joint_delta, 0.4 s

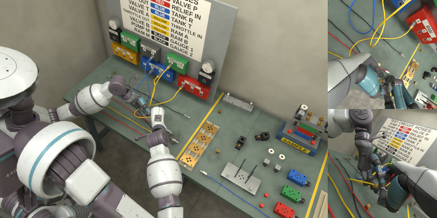R joints 16 58 -20 131 21 -29 30, 580 -197 924, 46 26 -85, 73 42 53, 1, tips 25 42 134, 29 71 136, 9 56 80. L joints 42 12 -37 114 46 -87 119, 568 -174 927, -15 -94 -30, -43 -21 88, 15, tips 21 -33 153, 23 -83 155, 8 -54 93. Torso joints 500. Base. Camera -68 -651 2067, 50 32 -80, 56 -83 2

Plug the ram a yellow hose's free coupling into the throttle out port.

R500500500500500500500499t501511495i501489494m500500501 L505505490500501508509501t500500500i500500500m500500500 B500500500
